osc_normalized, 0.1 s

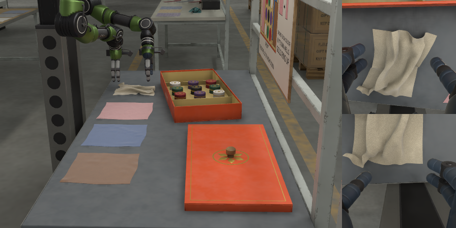R 131 73 883, 0 -1 -100, 12 -99 1, 79, tips 0 -48 145, 12 47 146, -12 47 146. L 284 95 884, 0 1 -100, 13 -99 -1, 92, tips 0 55 146, 12 -55 147, -12 -54 147. Base. Camera 672 -2089 1480, -12 93 -34, 99 12 -2

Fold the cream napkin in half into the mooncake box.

[0.010, -0.018, -0.007, 0.000, 0.000, 0.000, 0.09, 0.000, 0.025, 0.000, 0.000, -0.025, 0.000, 0.000, -0.025, 0.000, 0.002, -0.006, -0.006, 0.000, 0.000, 0.000, -0.42, 0.000, 0.052, -0.010, 0.000, -0.036, -0.010, 0.000, -0.047, -0.011, 0.000, 0.000, 0.000]
